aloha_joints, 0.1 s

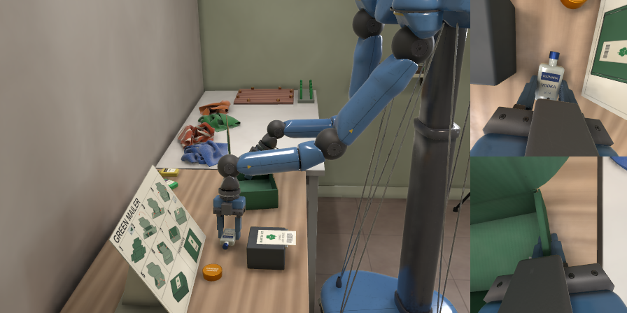R joints -2 -3 95 -1 -61 1, 535 -199 25, 52 1 -85, 3 -100 0, 13. L joints -1 31 55 -12 -83 78, 624 253 34, 5 20 -98, 97 -24 0, 45. Torso joints 740. Base. Camera 617 1572 871, -2 -92 -39, -100 4 -4
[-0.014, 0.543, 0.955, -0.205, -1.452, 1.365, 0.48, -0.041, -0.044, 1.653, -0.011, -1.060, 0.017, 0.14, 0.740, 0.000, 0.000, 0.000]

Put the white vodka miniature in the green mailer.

[-0.006, 0.514, 1.125, -0.200, -1.583, 1.285, 0.43, -0.042, -0.041, 1.647, -0.012, -1.055, 0.018, 0.04, 0.740, 0.000, 0.000, 0.000]
